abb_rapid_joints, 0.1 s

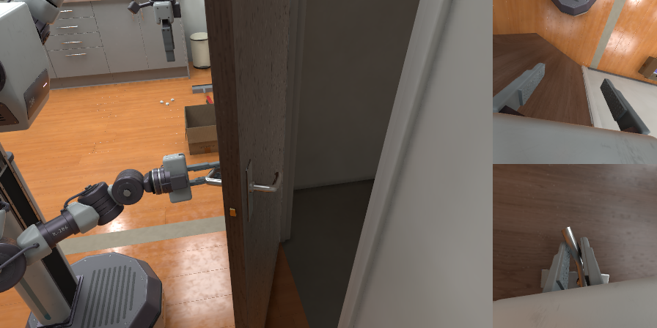R joints -1 33 -29 119 29 -23 88, 572 -232 992, 100 7 1, -3 37 93, 20. L joints 138 21 -119 104 -71 41 168, 471 134 1180, 0 0 -100, 0 100 0, 104. Torso joints 756. Camera 526 -900 1498, 12 80 -59, 98 -18 -3
T_ROB_R: MoveAbsJ [-1.0,33.2,-28.7,119.3,28.8,-22.7,87.6], vmax, fine, tool0;
T_ROB_R: g_MoveTo 20.1;
T_ROB_L: MoveAbsJ [138.1,21.3,-118.6,103.8,-71.2,40.9,168.0], vmax, fine, tool0;
T_ROB_L: g_MoveTo 104.0;
Set_torso [755.6];

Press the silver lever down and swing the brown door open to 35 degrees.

T_ROB_R: MoveAbsJ [-7.9,24.4,-30.8,125.6,37.9,-20.5,77.5], vmax, fine, tool0;
T_ROB_R: g_MoveTo 0.1;
T_ROB_L: MoveAbsJ [138.2,21.0,-118.6,103.5,-71.2,41.0,167.9], vmax, fine, tool0;
Set_torso [754.8];
